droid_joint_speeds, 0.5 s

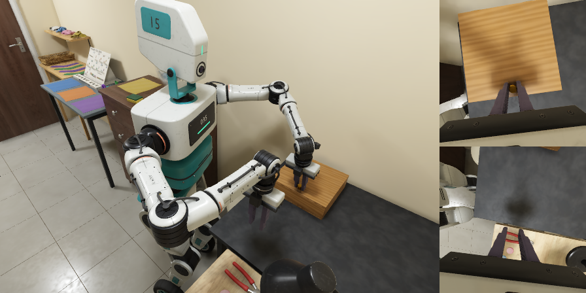R joints 93 42 -88 108 94 -93 -9, 428 -168 192, -1 0 -100, 97 -25 -1, 31. L joints 96 24 -112 84 87 -80 133, 529 177 97, 8 23 -97, 95 -31 0, 21. Torso joints 377. Base. Camera 537 -708 883, -34 74 -58, 91 41 0

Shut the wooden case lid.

[0.00, 0.00, 0.00, 0.00, 0.00, 0.00, 0.00, 0.76, 0.00, 0.00, 0.00, 0.00, 0.00, 0.00, 0.00, 0.73, 0.000, 0.000, 0.000, 0.000]
